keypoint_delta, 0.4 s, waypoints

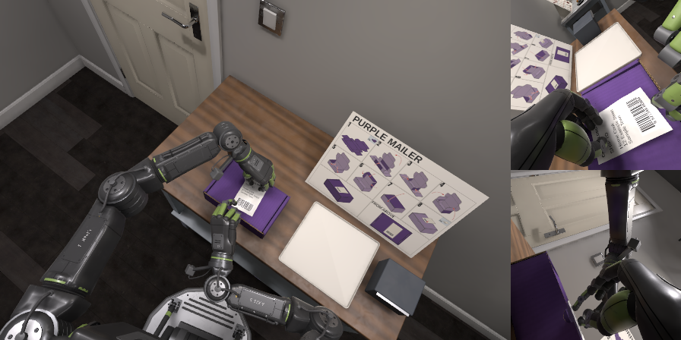R -5 848 261, 44 44 79, -34 -73 59, 20, tips 15 29 124, 24 64 125, 7 64 125, -10 40 65, -22 40 59. L 63 872 352, 0 100 0, -91 0 42, 19, tips 16 -32 123, 21 -65 125, 4 -65 125, -13 -68 122, -28 -69 110. Base. Camera 1810, 6 91 42, 100 -7 0

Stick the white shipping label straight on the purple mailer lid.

R484476467487581444536458515t500462499i500541499m500541500r500500500l500500499 L500503500487499506510499495t499509502i500497501m500495502r500500500l500500500 B500500500
